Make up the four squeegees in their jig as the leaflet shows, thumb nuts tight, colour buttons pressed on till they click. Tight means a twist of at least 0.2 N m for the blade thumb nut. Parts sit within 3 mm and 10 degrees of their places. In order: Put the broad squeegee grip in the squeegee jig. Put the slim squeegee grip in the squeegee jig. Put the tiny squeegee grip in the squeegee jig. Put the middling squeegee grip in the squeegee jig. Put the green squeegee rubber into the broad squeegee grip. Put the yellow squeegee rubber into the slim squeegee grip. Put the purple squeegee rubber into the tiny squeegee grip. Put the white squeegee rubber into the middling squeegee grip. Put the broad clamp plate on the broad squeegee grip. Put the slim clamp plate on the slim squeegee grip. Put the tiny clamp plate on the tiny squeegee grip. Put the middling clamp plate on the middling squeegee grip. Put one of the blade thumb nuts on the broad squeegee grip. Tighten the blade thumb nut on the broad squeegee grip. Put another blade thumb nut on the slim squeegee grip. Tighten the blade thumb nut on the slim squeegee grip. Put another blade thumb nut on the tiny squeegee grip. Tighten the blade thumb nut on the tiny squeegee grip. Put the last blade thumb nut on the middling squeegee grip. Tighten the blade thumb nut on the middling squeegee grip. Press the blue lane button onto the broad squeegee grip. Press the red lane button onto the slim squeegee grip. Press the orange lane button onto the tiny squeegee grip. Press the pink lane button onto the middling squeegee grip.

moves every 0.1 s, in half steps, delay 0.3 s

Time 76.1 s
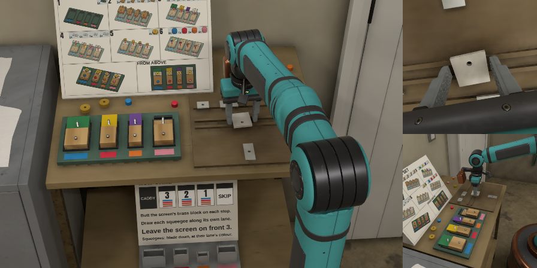C543 R525798577500600500401500484057

R501498498500500500460
R501498498500500500460
R501498498500500500460
R501498498502500501490
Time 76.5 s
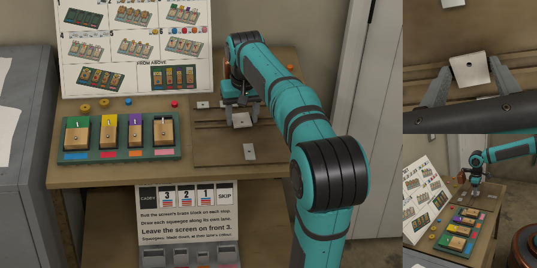C543 R525798578500600500401500484055

R499498497502500501490
R499498497500500500490
hold
R501498498
hold
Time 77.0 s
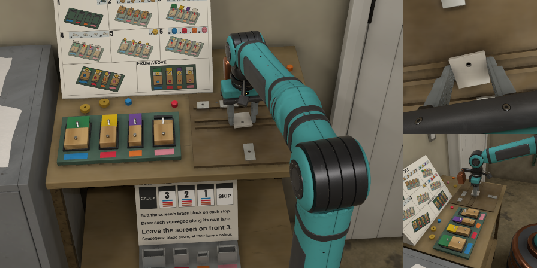C543 R525798578500600500401500484048

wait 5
R499498497
hold
hold
R499494497
R494486498
R473474497
